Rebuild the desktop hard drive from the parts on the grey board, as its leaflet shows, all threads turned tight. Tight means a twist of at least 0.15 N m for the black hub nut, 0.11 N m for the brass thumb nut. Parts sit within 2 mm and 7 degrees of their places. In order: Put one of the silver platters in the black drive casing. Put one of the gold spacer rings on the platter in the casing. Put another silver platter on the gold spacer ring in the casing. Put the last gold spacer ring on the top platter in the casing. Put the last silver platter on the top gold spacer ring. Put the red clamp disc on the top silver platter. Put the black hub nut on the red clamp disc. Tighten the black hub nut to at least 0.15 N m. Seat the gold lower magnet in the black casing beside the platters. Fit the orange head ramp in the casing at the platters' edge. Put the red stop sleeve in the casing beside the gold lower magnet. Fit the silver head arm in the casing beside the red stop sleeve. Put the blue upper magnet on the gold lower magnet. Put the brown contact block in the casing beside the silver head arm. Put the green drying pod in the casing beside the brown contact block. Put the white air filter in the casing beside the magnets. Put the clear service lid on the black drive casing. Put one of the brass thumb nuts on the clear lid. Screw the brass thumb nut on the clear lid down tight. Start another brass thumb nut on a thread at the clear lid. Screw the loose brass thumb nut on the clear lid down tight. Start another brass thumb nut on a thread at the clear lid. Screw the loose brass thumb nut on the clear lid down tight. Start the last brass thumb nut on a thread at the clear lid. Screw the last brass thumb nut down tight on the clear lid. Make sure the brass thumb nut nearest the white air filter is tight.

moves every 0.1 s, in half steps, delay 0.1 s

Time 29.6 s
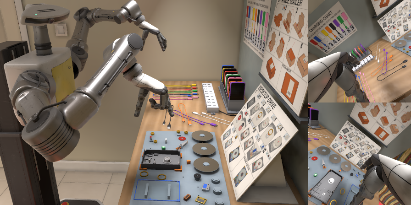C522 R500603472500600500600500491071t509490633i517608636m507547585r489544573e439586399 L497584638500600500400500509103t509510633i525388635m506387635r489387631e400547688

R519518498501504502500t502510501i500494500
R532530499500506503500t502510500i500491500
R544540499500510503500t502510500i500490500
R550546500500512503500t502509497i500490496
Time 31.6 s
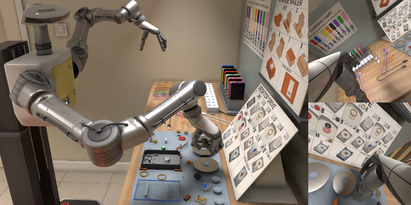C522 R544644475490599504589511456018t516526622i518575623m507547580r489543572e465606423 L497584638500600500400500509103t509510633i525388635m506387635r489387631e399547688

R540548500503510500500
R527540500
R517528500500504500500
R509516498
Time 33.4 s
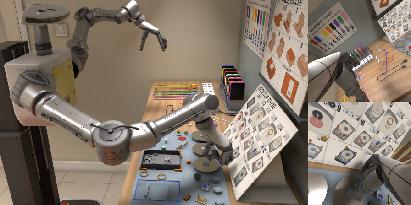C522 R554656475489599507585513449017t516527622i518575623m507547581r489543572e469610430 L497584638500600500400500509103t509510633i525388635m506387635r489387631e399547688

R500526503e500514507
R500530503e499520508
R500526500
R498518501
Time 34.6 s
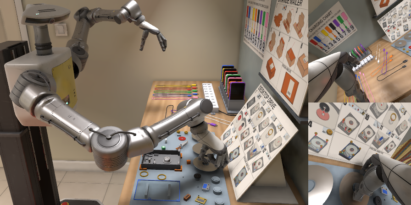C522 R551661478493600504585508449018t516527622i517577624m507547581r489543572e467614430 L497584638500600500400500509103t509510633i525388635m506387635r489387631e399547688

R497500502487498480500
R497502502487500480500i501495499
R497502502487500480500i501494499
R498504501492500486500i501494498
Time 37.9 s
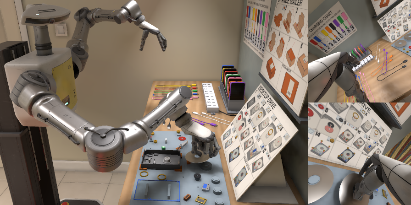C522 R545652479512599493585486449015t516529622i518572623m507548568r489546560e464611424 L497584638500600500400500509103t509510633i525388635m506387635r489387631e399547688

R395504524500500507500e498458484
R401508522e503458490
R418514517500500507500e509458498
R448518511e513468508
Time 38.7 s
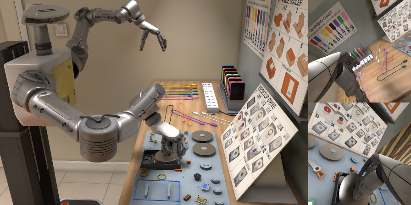C522 R517655486508599494586490449015t516529622i518572623m507548568r489546560e462599419 L497584638500600500400500509103t509510633i525388635m506387635r489387631e400547688

R502502499501500502500
hold
hold
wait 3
R502508496500502503500
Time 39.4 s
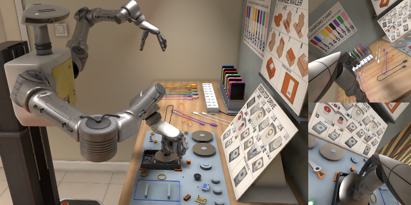C522 R517655486508600494586490449015t516529622i518572623m507548568r489546560e462599419 L497584638500600500400500509103t509510633i525388635m506387635r489387631e400547688

R502512496498502504500
R503516498
R502516499
R502514499
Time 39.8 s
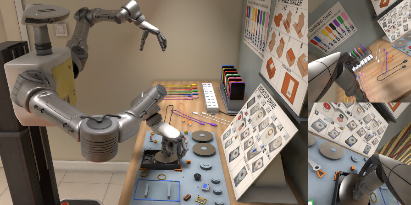C522 R517656486506600493585491449015t516529622i518572623m507548568r489546560e463600419 L497584638500600500400500509103t509510633i525388635m506387635r489387631e400547688

R500512497t500506498i501495499
hold
hold
hold
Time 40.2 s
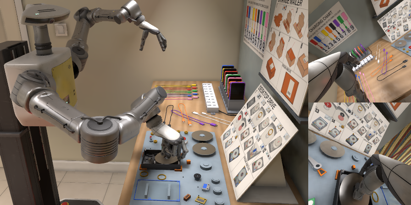C522 R517658486506600493585491449015t516529622i518572624m507548568r489546560e463601419 L497584638500600500400500509103t509510633i525388635m506387635r489387631e400547688

R503504498t500503499i500497499
Rt500500501i500500499
Rt500499500i500501500
hold
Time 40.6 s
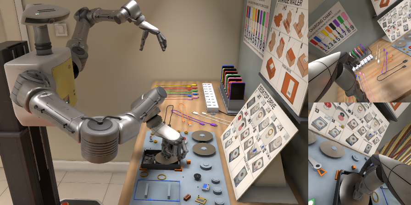C522 R517658486506600493585491449015t516529622i518572624m507548568r489546560e463601419 L497584638500600500400500509103t509510633i525388635m506387635r489387631e400547688

Rt500498500i500502501
Rt500497500i500502500
Rt499496500i499504500
Rt499495500i499504500
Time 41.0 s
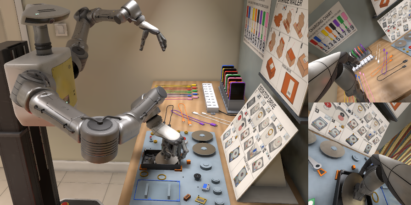C522 R517658486506600493585491449016t516528622i518573624m507548568r489546560e463601419 L497584638500600500400500509103t509510633i525388635m506387635r489387631e400547688

hold
hold
R499500496t499496501i500499500
R498492494
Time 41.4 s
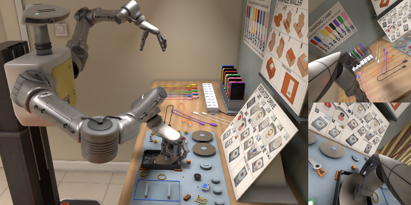C522 R517658486506600493585491449021t516526621i517577624m507548568r489546560e463601419 L497584638500600500400500509103t509510633i525388635m506387635r489387631e400547688

R489480478501500502500
R474466452t500501500m500499504r500499503
R457474422504500502500t500503500m500498507r500499506
R443496400506500501500m500499509r500499506
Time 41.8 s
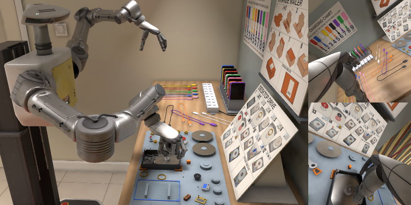C522 R514654482505600493585492449023t515522622i517576624m507548568r489546561e459597415 L497584638500600500400500509103t509510633i525388635m506387635r489387631e400547688

R445522406506500501500m500500507r500499506
R461532432504500502500m500500505r500499505
R481530464m500500503r500499504
R496518485501500502500m500500502
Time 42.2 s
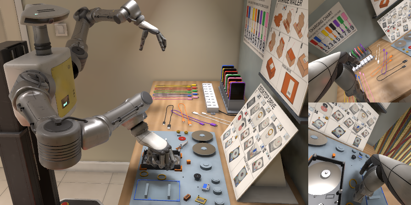C522 R503655465505600497586494449020t515525622i517576624m507547578r489544569e441592401 L496584638500600500400500509103t509510633i525388635m506387635r489387631e399547688

hold
hold
R500502497
L502500496
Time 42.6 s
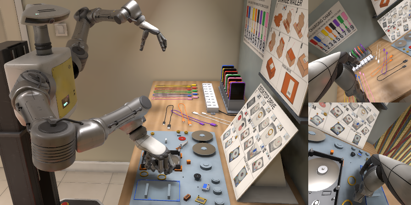C522 R502657463505600497586495449020t516525622i517576624m507547580r489544571e439593400 L497584638500600500400500509103t509510633i525388635m506387635r489387631e400547688

hold
hold
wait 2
R504508499
R507514502
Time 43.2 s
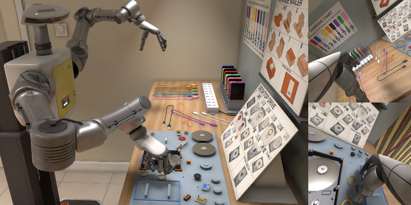C522 R502657463505600497586495449020t516525622i517576624m507547580r489544571e439593400 L497584638500600500400500509103t509510633i525388635m506387635r489387631e399547688

R510520507
R510524510
R509528508
R506528505
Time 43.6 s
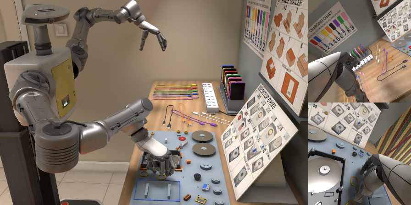C522 R504660465505600497586495449020t516525622i517576624m507547580r489544571e441595401 L497584638500600500400500509103t509510633i525388635m506387635r489387631e399547688

R504522499
R502516499
R502510499
hold
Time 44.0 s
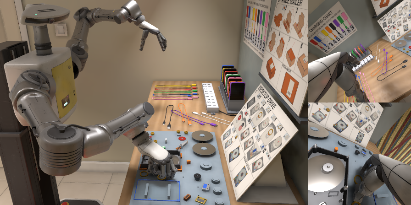C522 R504664466505600497586495449020t516525622i517576624m507547580r489544571e442598402 L497584638500600500400500509103t509510633i525388635m506387635r489387631e399547688

hold
Rt500501501i500498500
Rt501504501i501495500
Ri501495500
Rt501505500i501495500
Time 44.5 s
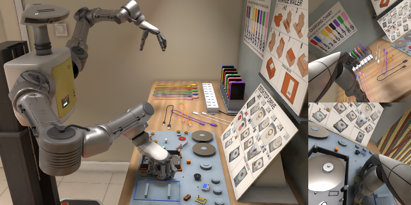C522 R504664466505600497586495449018t516526622i517574624m507547580r489544571e442598402 L497584638500600500400500509103t509510633i525388635m506387635r489387631e400547688

Rt501505500i501495500
Rt501505500i500495500
Rt501505500i499500500
Rt500505499i500495498
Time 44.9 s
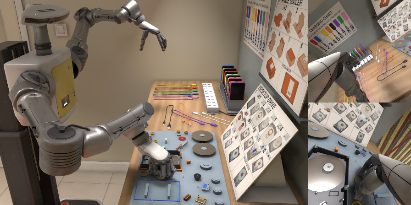C522 R504664466505600497586495449013t516529622i518569624m507547580r489544571e443598402 L497584638500600500400500509103t509510633i525388635m506387635r489387631e400547688

Rm500500498r500500498
R502502496t500505499i501494498m500500497r500500497
R503494498m500500497r500500497
R506472508498500501500t500506499i501494498m500500497r500500498
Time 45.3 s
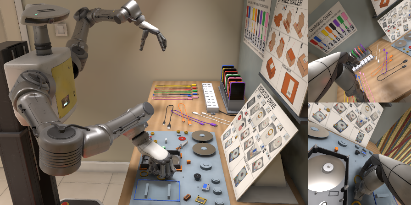C522 R504664466505600497586495449012t516529622i518569624m507547578r489544569e442598402 L497584638500600500400500509103t509510633i525388635m506387635r489387631e400547688

R508450524495500504500t500507498i501493497m500500497r500500498
R515442554490500507500t500508498i501492497r500501498
R520452577487500510500t500509498m500500498r500501498
R525484594484500509500t501509497i502491496m500501498r500501498e617486602
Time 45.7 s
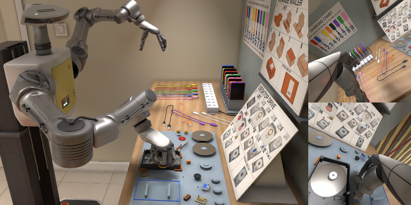C522 R506654473502600493586495449012t516530623i518569624m507547574r489544566e449595406 L496584638500600500400500509103t509510633i525388635m506387635r489387631e399547688

R526518591484500509500t501510497i502490496m500501498r500500498e612474613
R518534564488500507500t501511497i502489496m500501498r500500498e585468596
R510530533494500505500t500507498i501493498m500500498e550476563
R503520510t500506499i501494499m500500498r500501498e524488532
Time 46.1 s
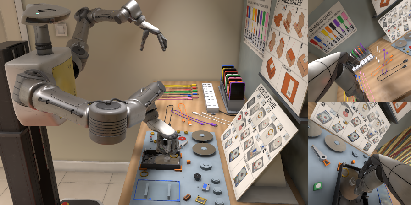C522 R510656488497599484586495449000t518538620i520560620m507548572r489545564e468591424 L497584639500600500400500509103t509510633i525388635m506387635r489387631e400547688

Rt499497503i499504504m500499509r500499508
R503506498500500500500t500499503i499502504r500498508
Rt500500502i499500503
Rt501504501
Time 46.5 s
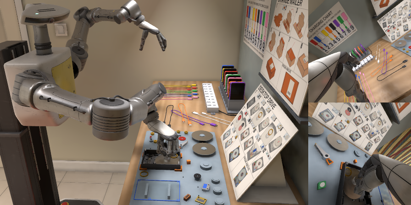C522 R510658489496598483586495449000t518540622i519560624m507547579r489543570e471589427 L496584638500600500400500509103t509510633i525388635m506387635r489387631e399547688

R502502499t501504500i501496500
Rt501505500
Rt501505498i501495497m500500499
Rt501505498i501494497m500500496r500500497
Rt500503499i500496498
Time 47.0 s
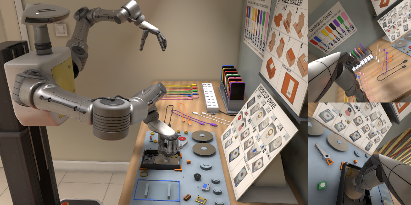C522 R510658489496598483586495449000t519544622i520556624m507547580r489543571e471589427 L497584638500600500400500509103t509510633i525388635m506387635r489387631e399547688

Rm500500496r500500497
Rm500500497r500501497
Rt501502499m500500497
Rr500501498
R503502498500498500500t500501499i500498499m499500500
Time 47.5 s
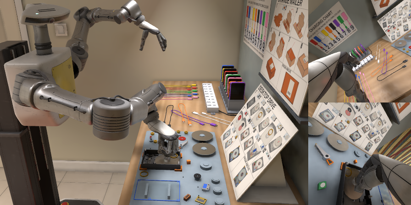C522 R510658490496598483586495449000t518544623i520556624m507547574r489544566e471589427 L497584638500600500400500509103t509510633i525388635m506387635r489387631e399547688

R503496500502496499500t500498499i500503499m500500502r500500502
R505492506506484498500t499494500i499508500m500499504r500499505
R506490515514466495500t499493500i499509500m500499504r500499506
R508494521518452494500m500499504
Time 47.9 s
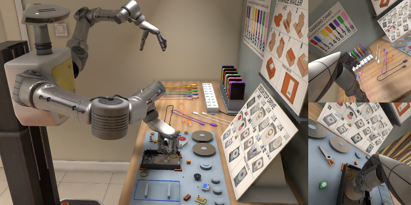C522 R511656491498599485590495456000t518540622i519561623m507546577r489544569e470588426 L497584638500600500400500509103t509510633i525388635m506387635r489387631e399547688

R508500524520446493500m500500502
R509506518518454494500m500501502
R506510511513470498500
R505510504507484500500
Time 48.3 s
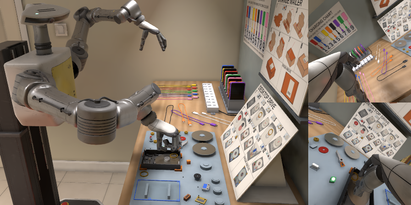C522 R512656496505600496599494484003t517536622i519565624m507546579r489543572e463586418 L496584638500600500400500509103t509510633i525388635m506387635r489387631e399547688

hold
hold
hold
hold
hold
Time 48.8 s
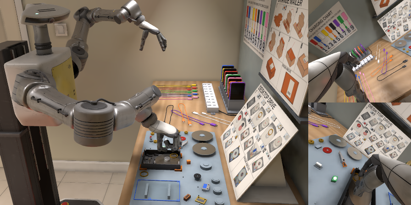C522 R512657497505600499599494491004t517536622i519566624m507547580r489543572e461587416 L497584638500600500400500509103t509510633i525388635m506387635r489387631e399547688

hold
R502510499
R502518499
R502524499
R502522499
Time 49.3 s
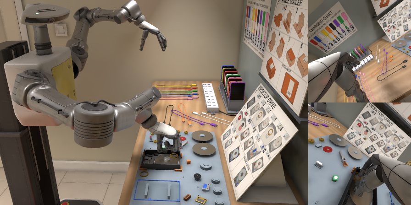C522 R512659497505600499599495491004t517536622i519566624m507547580r489543572e461588416 L497584638500600500400500509103t509510633i525388635m506387635r489387631e399547688

R502518499
R502514499
R499510498
R493506498501498502500
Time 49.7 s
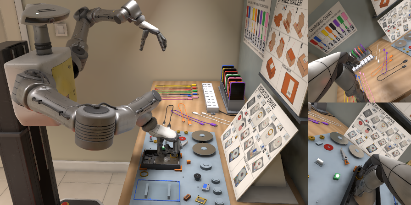C522 R512662497505600499599494491004t517536622i519566624m507547580r489543572e461590416 L497584638500600500400500509103t509510633i525388635m506387635r489387631e399547688

R490504497
R488502497502496499500
R486502498502496499500
R483502498500494500500
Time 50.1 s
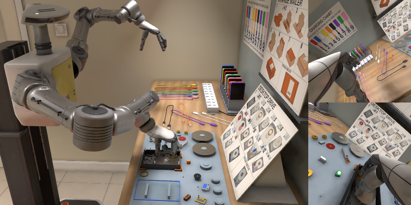C522 R510662497506600500600494493004t517536622i519566624m507547580r489543572e460590415 L497584638500600500400500509103t509510633i525388635m506387635r489387631e399547688

R483504498
R482504499500494500500
R483504498501494502500
R485502496
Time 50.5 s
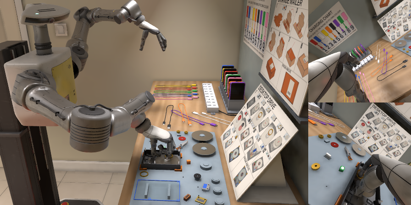C522 R506662497506600500600494497004t517536622i519566624m507547580r489543572e459590414 L497584638500600500400500509103t509510633i525388635m506387635r489387631e399547688

R486502495500496500500
R486502495500494500500
R489504496
R492502496
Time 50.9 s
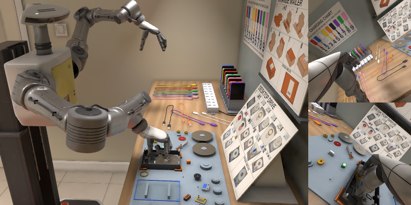C522 R502662496506600500600494500004t517536622i519566624m507547580r489543572e457589412 L497584638500600500400500509103t509510633i525388635m506387635r489387631e399547688

R499496496500498500500
R503492498
R503494498
hold
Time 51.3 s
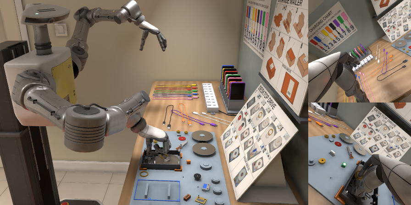C522 R502661496506600500600494501004t517536622i519566624m507547580r489543572e456588411 L497584638500600500400500509103t509510633i525388635m506387635r489387631e399547688

hold
hold
R503498498t499496500i499505500
R504494499t499493500i499508500
R509490496t498490500i498511500
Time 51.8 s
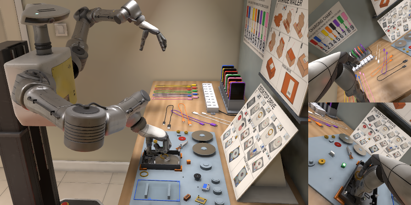C522 R502660496506600500600494501005t517535622i518567624m507547580r489543572e456588411 L497584638500600500400500509103t509510633i525388635m506387635r489387631e399547688

R514488495500496500500
R520488493500494500500
R523490490501494502500i500501500
R520494493501496502500i500499500
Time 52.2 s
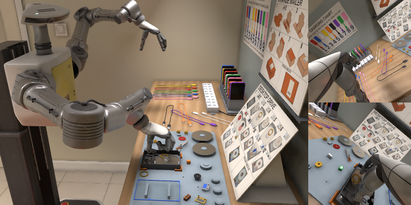C522 R505657496506600500600494504020t516526622i517578624m507547580r489543572e456585411 L497584638500600500400500509103t509510633i525388635m506387635r489387631e399547688

R515496494500496500500
R508500497
hold
hold
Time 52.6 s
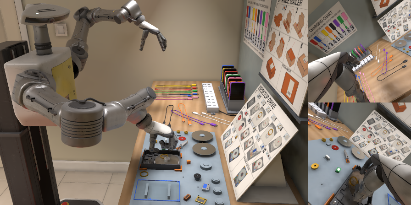C522 R507656495505600500600495506020t516525622i517576624m507547580r489543572e455584410 L497584638500600500400500509103t509510633i525388635m506387635r489387631e399547688

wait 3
R503506500
R503510500500498500500
R504516502500494500500
R505522504500492500500
R504524502
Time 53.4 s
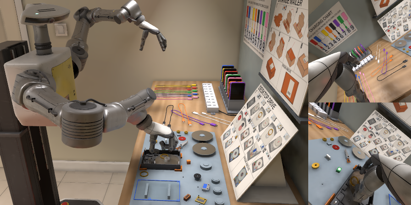C522 R507657495506600500600494507020t516525622i517576624m507547580r489543572e455585410 L497584638500600500400500509103t509510633i525388635m506387635r489387631e399547688

R503524500
R502522499501498502500
R502518499
hold
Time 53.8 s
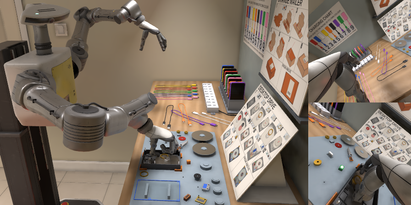C522 R507661496505600500599495511020t516525622i517576624m507547580r489543572e456587411 L497584638500600500400500509103t509510633i525388635m506387635r489387631e399547688

R502504499
hold
hold
Rt500501500i500499500
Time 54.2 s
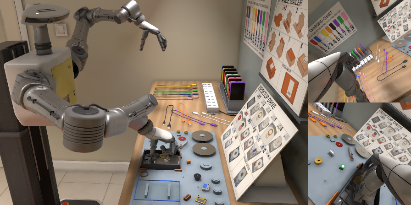C522 R507662496505600501599495511020t516525622i517576624m507547580r489543572e456588411 L497584638500600500400500509103t509510633i525388635m506387635r489387631e399547688

Rt501504500i501496500
Rt501505500i501495500
Rt501505500i501495500
Rt501505500i500495500
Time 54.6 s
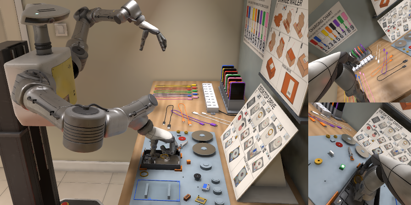C522 R507662496505600501599495511015t516528622i518573624m507547580r489543572e456588411 L497584638500600500400500509103t509510633i525388635m506387635r489387631e399547688

Rt501505500i500495500
Rt500499500i500495500
Rt500504499i501496498r500500499
Rt500506498i501494497m500500497r500500497
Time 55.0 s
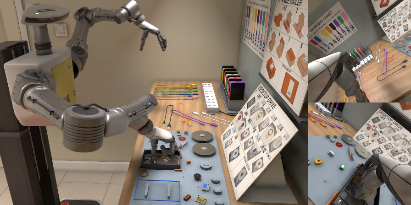C522 R507662496505600501599495511011t516531623i518570625m507547580r489543572e456588411 L497584638500600500400500509103t509510633i525388635m506387635r489387631e399547688

R503502498t501509498i501493497
R503494498m500500496r500500497
R504482495499502498500t501510498i502491497m500500497r500500497
R503470490494502499500t501510497i502490496m500500497r500500497
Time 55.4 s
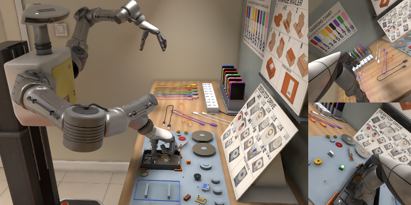C522 R508661496505600501599495511011t516531623i518570624m507547577r489543569e456587411 L497584638500600500400500509103t509510633i525388635m506387635r489387631e399547688

R507472482486504498500t501508497i502491496m500500497r500500497
R514484472479506498500t501507498i501492497m500500497r500500497
R514502472479506498500t501508497i501491496m500500497r500501497
R510514477483506500500t501510497i501490496m500500497r500501497
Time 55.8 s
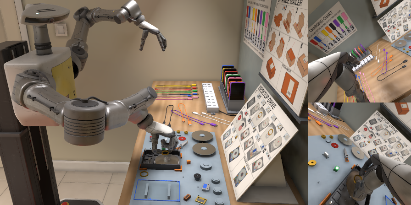C522 R509656493506599492599494509011t516531623i518570624m507547573r489543565e457583412 L496584638500600500400500509103t509510633i525388635m506387635r489387631e399547688

R505516486490504500500t501511497i502489496m500500497
Rt500508498i501492497m500500497r500501498
Rt500507498m500501498
Rm500501498r500501499
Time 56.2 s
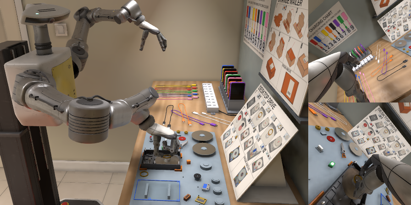C522 R510658490506599484600495506011t516531623i518570624m507547570r489544562e459583414 L497584638500600500400500509103t509510633i525388635m506387635r489387631e399547688

Rm500501499r500502499
hold
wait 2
R504508499
R504512499
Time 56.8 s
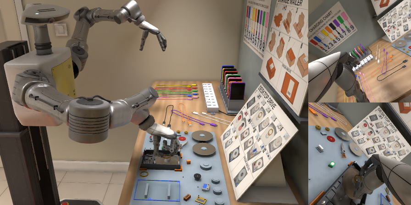C522 R510658490506598484600495506012t516531623i518570624m507548568r489547560e459583414 L497584638500600500400500509103t509510633i525388635m506387635r489387631e399547688

R503512498
R502508496
R504506495
R504506495
